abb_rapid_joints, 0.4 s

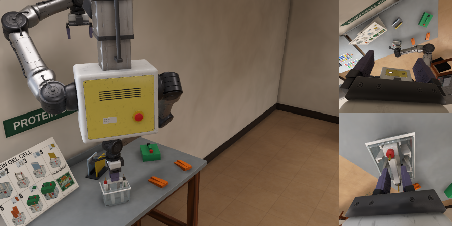R joints 49 12 -117 119 38 -84 27, 172 2 133, 0 0 -100, 100 3 0, 27. L joints 131 23 -94 85 127 -105 66, 460 81 781, 1 0 -100, 0 -100 0, 94. Torso joints 540. Base. Camera -1279 226 1069, 87 -31 -38, -33 -94 1
T_ROB_R: MoveAbsJ [49.0,12.4,-116.7,118.7,37.9,-84.5,27.4], vmax, fine, tool0;
T_ROB_R: g_MoveTo 26.5;
T_ROB_L: MoveAbsJ [131.3,23.2,-93.8,85.3,127.1,-104.8,65.6], vmax, fine, tool0;
T_ROB_L: g_MoveTo 94.0;
Set_torso [539.9];
Set_base [0.0,0.0,0.0];

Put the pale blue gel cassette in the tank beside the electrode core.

T_ROB_R: MoveAbsJ [51.3,12.4,-105.0,119.8,46.0,-91.1,37.1], vmax, fine, tool0;
T_ROB_R: g_MoveTo 35.5;
